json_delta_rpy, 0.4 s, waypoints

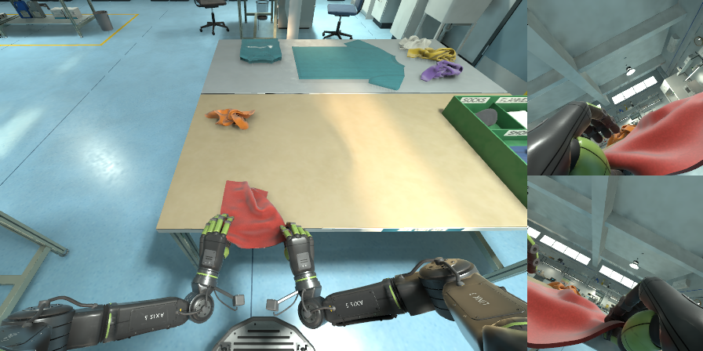R 405 -62 812, 85 24 -46, 48 0 88, 1, tips 15 38 125, 21 54 126, 2 54 126, -13 47 122, -28 49 109. L 417 106 801, 85 -23 -46, -47 1 -88, 48, tips 16 -18 124, 21 -81 125, 4 -82 125, -13 -82 122, -28 -84 109. Base. Head 0 50. Camera 98 1 1440, 64 0 -77, 0 -100 0

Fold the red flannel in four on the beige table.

{"right": {"position": {"x": 0.0, "y": -0.4, "z": -1.4}, "rotation": {"roll": 0.0, "pitch": 0.2, "yaw": -0.1}, "grip": 0.00, "thumb": {"thumb_x": 5.7, "thumb_y": 41.1, "thumb_z": -22.5}, "index": {"index_x": -1.8, "index_y": -23.9, "index_z": -11.3}, "middle": {"middle_x": 3.2, "middle_y": -14.2, "middle_z": -7.0}, "ring": {"ring_x": 0.0, "ring_y": 0.3, "ring_z": -0.4}, "little": {"little_x": 0.1, "little_y": 0.3, "little_z": 0.0}}, "left": {"position": {"x": -5.0, "y": 0.2, "z": 5.6}, "grip": 0.45, "thumb": {"thumb_x": -0.3, "thumb_y": -2.4, "thumb_z": -0.1}, "index": {"index_x": 0.0, "index_y": 4.3, "index_z": 0.1}, "middle": {"middle_x": 0.0, "middle_y": 4.8, "middle_z": 0.1}, "ring": {"ring_x": 0.0, "ring_y": 5.5, "ring_z": 0.0}, "little": {"little_x": 0.0, "little_y": 5.0, "little_z": 0.0}}}
